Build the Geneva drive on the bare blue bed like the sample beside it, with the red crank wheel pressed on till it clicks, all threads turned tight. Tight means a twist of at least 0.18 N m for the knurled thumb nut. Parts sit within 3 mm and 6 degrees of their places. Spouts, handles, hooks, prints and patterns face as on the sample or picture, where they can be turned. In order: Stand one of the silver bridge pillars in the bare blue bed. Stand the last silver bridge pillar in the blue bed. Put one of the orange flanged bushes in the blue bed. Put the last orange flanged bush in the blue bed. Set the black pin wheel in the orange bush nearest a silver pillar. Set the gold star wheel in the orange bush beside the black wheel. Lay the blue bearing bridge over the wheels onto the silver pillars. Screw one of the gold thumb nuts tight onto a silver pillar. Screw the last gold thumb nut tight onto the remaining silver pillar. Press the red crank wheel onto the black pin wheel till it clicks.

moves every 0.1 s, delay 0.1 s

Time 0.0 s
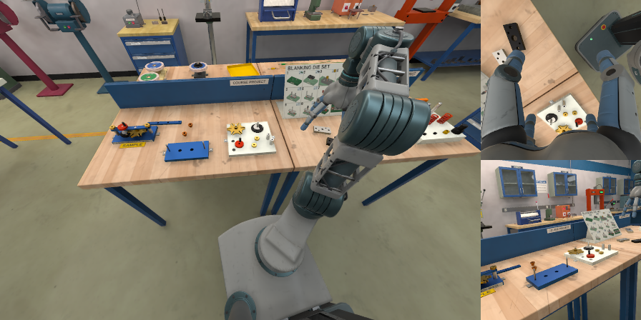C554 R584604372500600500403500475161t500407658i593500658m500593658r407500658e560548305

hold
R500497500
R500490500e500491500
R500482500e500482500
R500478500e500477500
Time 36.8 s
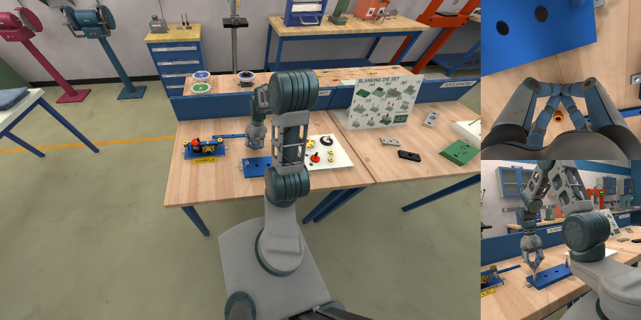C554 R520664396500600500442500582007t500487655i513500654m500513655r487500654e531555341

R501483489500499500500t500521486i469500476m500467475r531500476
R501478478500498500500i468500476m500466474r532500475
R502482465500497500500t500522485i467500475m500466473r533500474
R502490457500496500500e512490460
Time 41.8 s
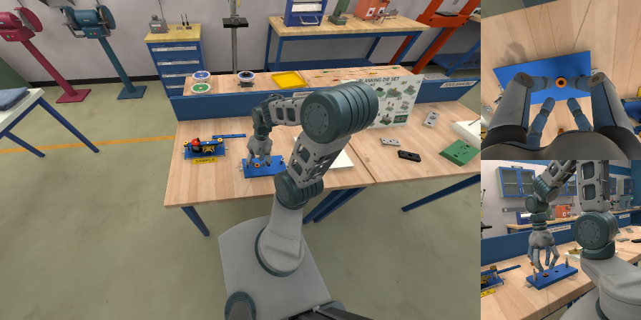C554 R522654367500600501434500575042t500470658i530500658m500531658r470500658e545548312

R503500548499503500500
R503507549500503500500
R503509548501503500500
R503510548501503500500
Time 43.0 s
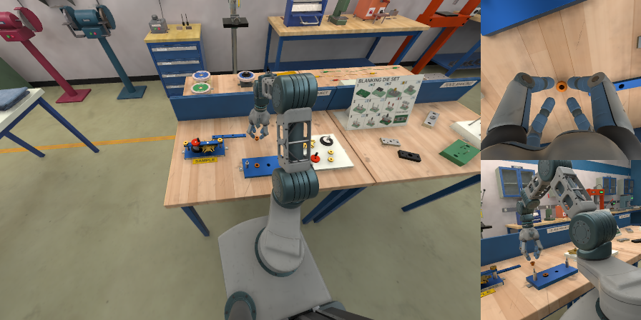C554 R525658413501600499442501582040t500470658i530500658m500529658r470500658e536561350

hold
hold
R500500500
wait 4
R500504500500502500500
R500509500500505501500
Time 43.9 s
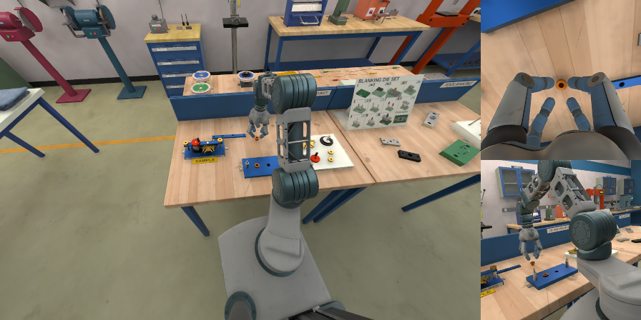C554 R525658414501600500442501582040t500470658i530500658m500529658r470500658e535561351

R500513500500507501500
R500514500501507500500
R499512500501504500500
R500508500500502500500
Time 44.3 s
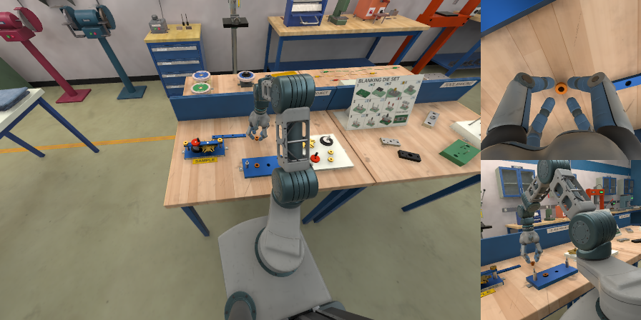C554 R525663414500600500450500586040t500470658i530500658m500529658r470500658e535563352

R501504500
R500502501
hold
R500500500
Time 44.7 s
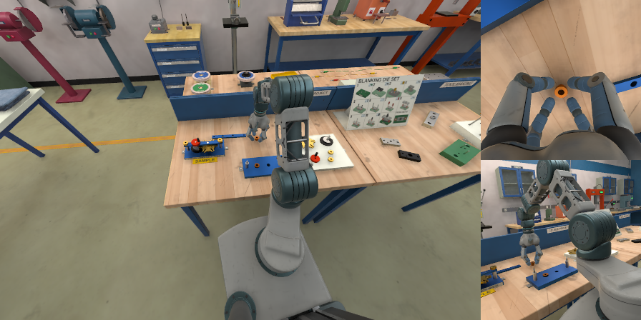C554 R525665414500600500451500587040t500470658i530500658m500529658r470500658e535563353

hold
hold
Rt500506500i494500500m500495500r506500500
hold
Rt500506500i494500500m500495500r506500500
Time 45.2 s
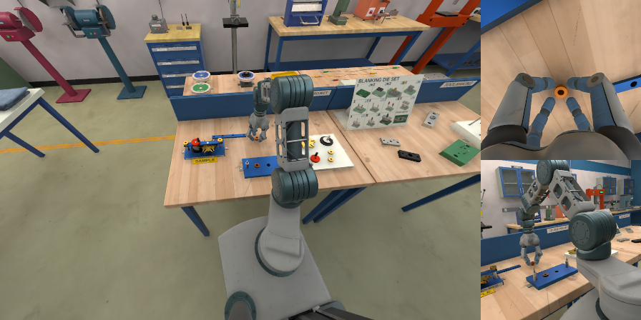C554 R525665414500600500451500587035t500473658i528500658m500527658r473500658e535563353

Rt500506500i494500500m500495500r506500500
Rt500506500i494500500m500495500r506500500
Rt500506500i494500500m500495500r506500500
Rt500502500i497500500m500497500r506500500
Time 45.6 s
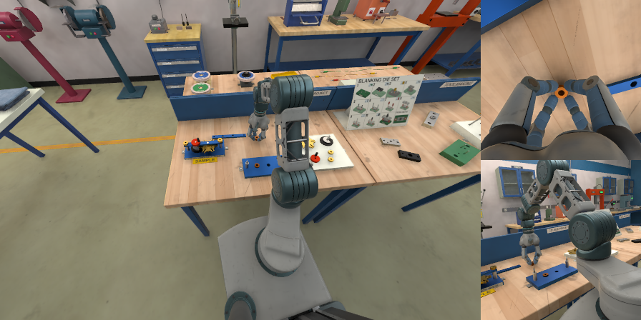C554 R525665414500600500451500587023t500480658i521500658m500522658r479500658e535563353

Rt500511494i484500491m500484492r517500491
Rt500521486i468500479m500469480r531500479
Rt500529480i458500468m500459469r541500467
Rt500527482i460500470r540500469
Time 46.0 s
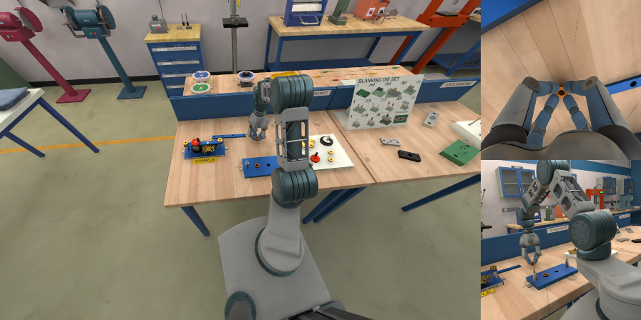C554 R525665415500600500451500587011t500487655i516500656m500516655r485500656e535563353

Rt500519488i468500476m500468477r531500476
Rt500520487i467500475m500468476r532500475
Rt500521486i467500474m500467475r533500474
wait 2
R500498500
R501491497
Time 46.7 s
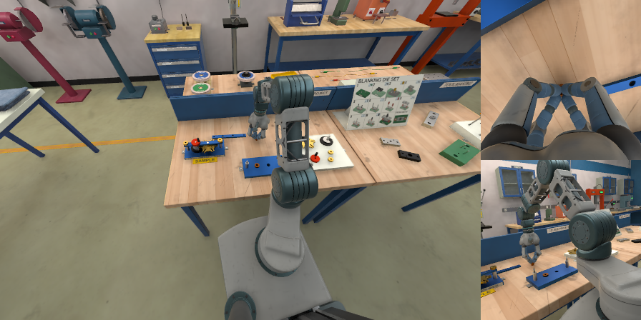C554 R525664414500600500451500587007t500488654i514500655m500514654r488500655e535563353

R503483486
R507480472
R510485460
R512493453
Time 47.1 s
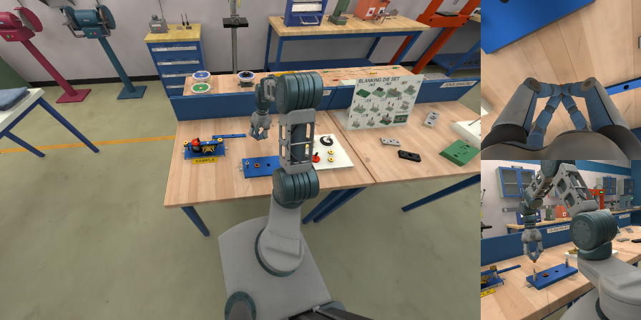C554 R527658406500600500451500587007t500488654i514500655m500514654r488500655e537558346

R512498449
R512499448
R513499450e517490459
R512500452
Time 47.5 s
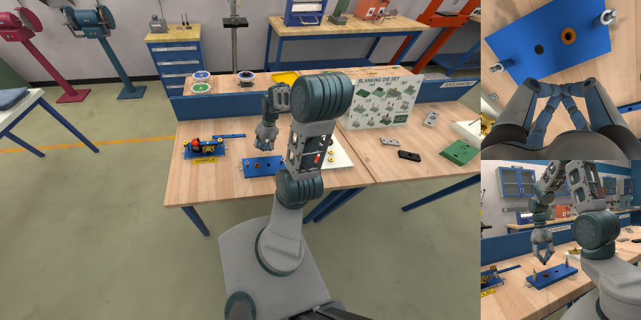C554 R532657385500600501451499587007t500488654i514500655m500514654r488500655e542551328

R510501460
R507501470
R505502481
R503503488
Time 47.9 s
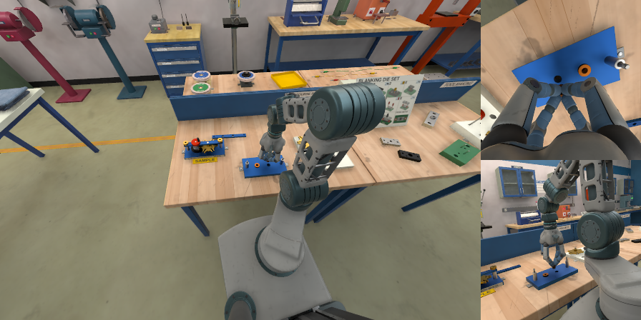C554 R536657369500600501451500587007t500488654i514500655m500514654r488500655e548548314

R501503494
R500502497
hold
hold
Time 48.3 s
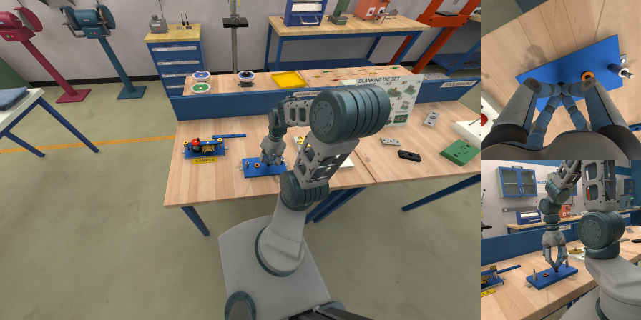C554 R536658366500600500451500587007t500488654i514500655m500514654r488500655e549548311

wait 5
R501501500
R501502500
R501503500
R500504500
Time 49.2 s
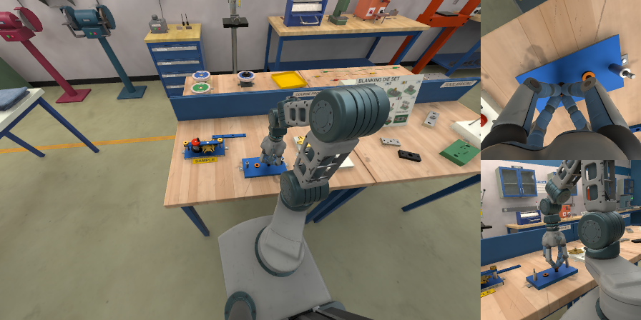C554 R537659366500600500451500587007t500488654i514500655m500514654r488500655e549548312

R500505500e504500504
R500505500e505500505
R501505500e504500505
R500507501e502501506
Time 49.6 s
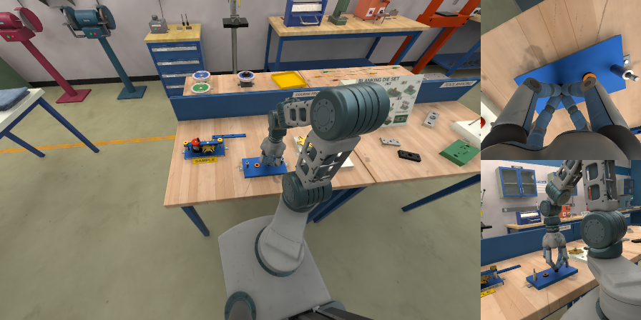C554 R537661367500600500451500587007t500488654i514500654m500514654r488500655e550548314

R500508501e501501506
R500508501e501501506
R500509501e501501507
R500510501e501502507
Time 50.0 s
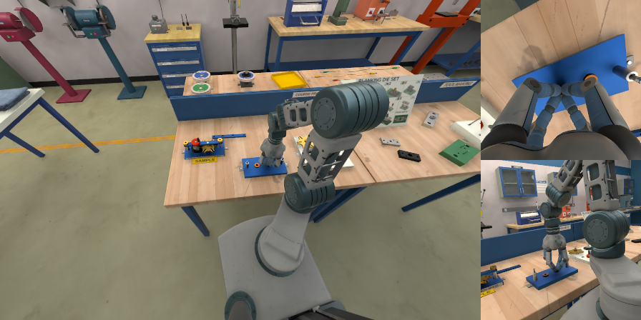C554 R537663367500600500451500587007t500488654i514500654m500514654r488500654e551549315

R500510501e501502508
R500512501
R500515501
R500501502
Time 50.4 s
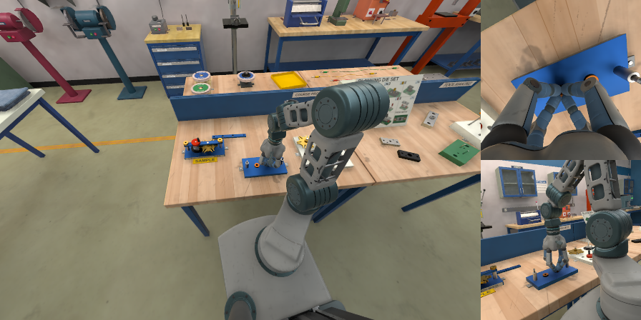C554 R536663367500600501451499587007t500488654i514500654m500514654r488500654e552549317

hold
R500501501
hold
hold
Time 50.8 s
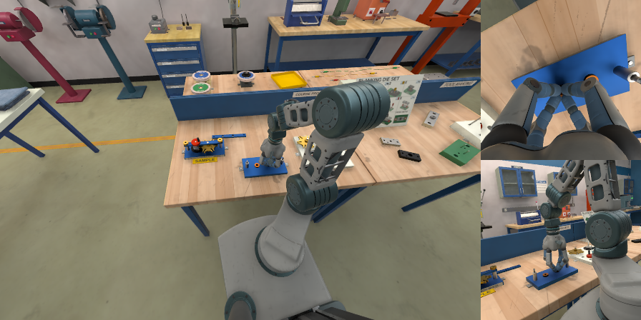C554 R537663366500600500451500587007t500488654i514500654m500514654r488500655e552549316

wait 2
R500500501t500514491i475500482m500475482r524500482
Rt500498499i495500496m500495496r504500496
R500498501t500485503i512500502m500511502r487500502
R500493501t500482504i516500503m500515503r483500503
R501487500i517500504m500516504r483500504
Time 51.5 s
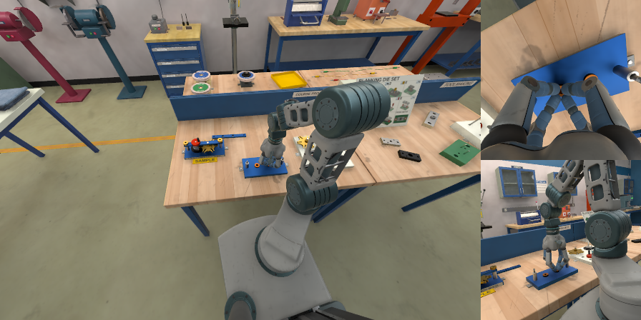C554 R537662366500600500451500587018t500481655i517500654m500517654r483500654e552549315

R503477500t500495501i508500502m500508502r491500502
R507469503500499500500r497500501
R520470510500495500500
R533478516500490500500
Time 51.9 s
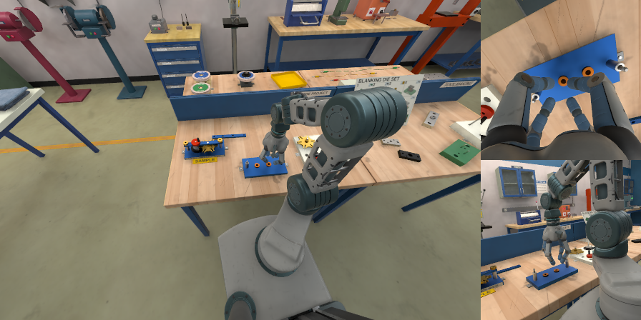C554 R539652368500600500450500586038t500471657i529500657m500529657r471500657e554548309

R542488520500488500500r501500500
R545497521500487500500
R545501522500487500500
R546501522500488500500
